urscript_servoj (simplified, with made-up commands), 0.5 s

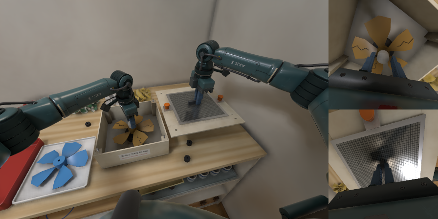R joints 89 45 -84 82 -91 95 -53, 534 -266 188, 0 0 -100, -100 -1 0, 9. L joints 81 10 -86 63 -99 89 161, 551 36 103, 0 0 -100, 95 31 0, 44. Torso joints 416. Base. Camera 112 -19 533, 74 -17 -65, -22 -98 0
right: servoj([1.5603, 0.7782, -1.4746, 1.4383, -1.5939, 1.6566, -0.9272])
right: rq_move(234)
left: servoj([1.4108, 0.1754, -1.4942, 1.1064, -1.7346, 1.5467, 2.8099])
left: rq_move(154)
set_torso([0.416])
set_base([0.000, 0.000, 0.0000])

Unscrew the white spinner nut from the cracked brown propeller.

right: servoj([1.5623, 0.7794, -1.4726, 1.4400, -1.5919, 1.6587, -0.9265])
right: rq_move(255)
left: servoj([1.4289, 0.1826, -1.5293, 1.1241, -1.7141, 1.5256, 1.9624])
set_base([0.000, 0.000, -0.0001])
